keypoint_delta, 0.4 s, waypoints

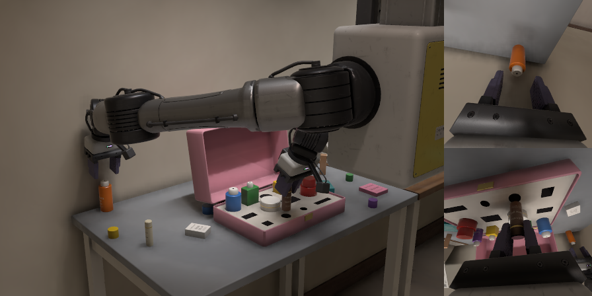R 157 461 1158, -28 90 34, -77 0 -64, 23. L -333 456 1288, -13 98 16, -77 0 -64, 52. Base. Camera 580, 0 29 96, 100 1 0

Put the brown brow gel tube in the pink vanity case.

R501508501495500495506500504 L501509504502500503495500497 B500500500
